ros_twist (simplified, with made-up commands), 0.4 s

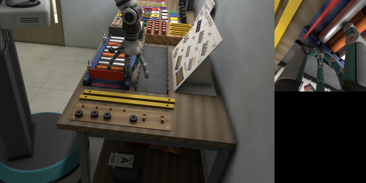R 492 -282 865, 0 0 -100, 54 84 0, 15, tips 0 -15 146, 89 -29 145, 9 13 146, -9 13 147, -89 -29 145. Base. Camera 221 -1242 1425, 26 78 -56, 96 -27 6

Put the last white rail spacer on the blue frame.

twist: {linear: {x: 0.000, y: 0.000, z: 0.000}, angular: {x: 0.00, y: 0.00, z: 0.00}}
gripper: {position: 0.017}
thumb: {thumb_x: 0.000, thumb_y: -0.023, thumb_z: 0.010}
index: {index_x: 0.000, index_y: 0.000, index_z: 0.000}
middle: {middle_x: 0.012, middle_y: 0.021, middle_z: 0.011}
ring: {ring_x: -0.010, ring_y: 0.013, ring_z: 0.006}
little: {little_x: 0.000, little_y: 0.000, little_z: 0.000}
cmd_vel: {linear: {x: 0.000, y: 0.000}, angular: {z: 0.000}}
